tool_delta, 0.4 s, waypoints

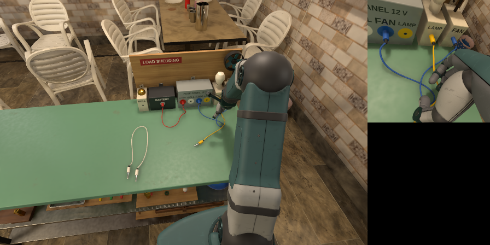R 169 681 650, -32 95 -6, 51 22 83, 15, tips 17 26 106, 17 68 108, 6 44 74. Base. Head -15 49. Camera 769, 0 75 66, 100 0 0

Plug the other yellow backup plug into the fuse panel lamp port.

R498452522496468448501t500499500i500500500m500500499 B500500500
